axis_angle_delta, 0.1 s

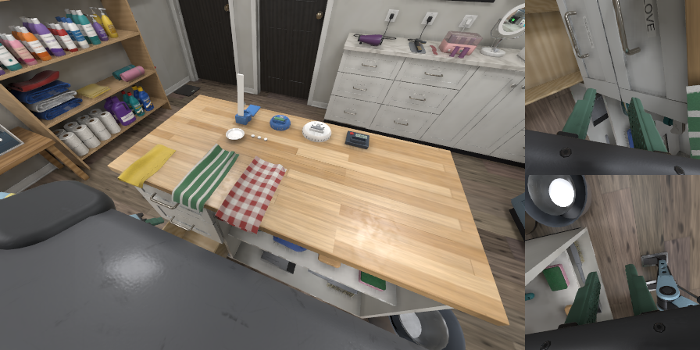R 239 -458 798, 0 -1 -100, -100 0 0, 31. L 266 452 793, 62 3 -78, 70 -46 54, 39. Base. Head 22 50. Camera 158 29 1362, 59 24 -77, 37 -93 0

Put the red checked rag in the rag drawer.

right position: 0.0 0.0 0.0; rotation: -0.24 -0.96 0.16 0.2
left position: 2.3 -4.6 -0.7; rotation: -0.17 -0.86 -0.48 11.5
base: 0.0 0.0 0.0
head: 0.1 0.0
